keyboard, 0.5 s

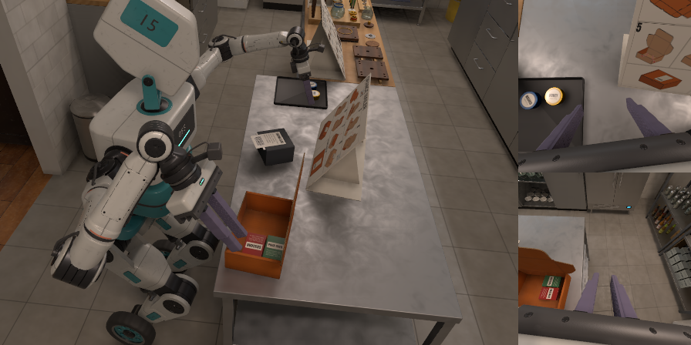R -12 667 542, 57 81 -16, -27 0 -96, 26. L 252 911 1507, 32 95 1, 4 -1 -100, 94. Base. Camera 1023, 3 67 74, 100 -5 0

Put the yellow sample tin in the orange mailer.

L> d36 f7 w126 q4 l2
